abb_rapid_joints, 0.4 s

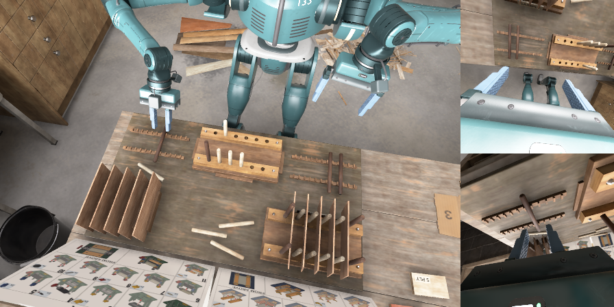R joints 81 72 -83 122 -116 70 56, 478 -292 96, 52 3 -86, 1 100 4, 36. L joints 126 53 -96 110 -66 92 -123, 412 196 287, 17 -13 -98, -4 -99 13, 110. Torso joints 363. Base. Camera 893 35 874, -43 -11 -90, -24 97 0
T_ROB_R: MoveAbsJ [81.3,71.9,-82.8,122.5,-116.4,69.7,55.8], vmax, fine, tool0;
T_ROB_R: g_MoveTo 35.5;
T_ROB_L: MoveAbsJ [126.5,52.6,-95.9,109.8,-65.7,92.4,-122.5], vmax, fine, tool0;
T_ROB_L: g_MoveTo 110.0;
Set_torso [362.6];
Set_base [0.0,0.0,0.0];

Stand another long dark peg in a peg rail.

T_ROB_R: MoveAbsJ [77.6,73.1,-84.6,121.6,-123.2,63.6,53.3], vmax, fine, tool0;
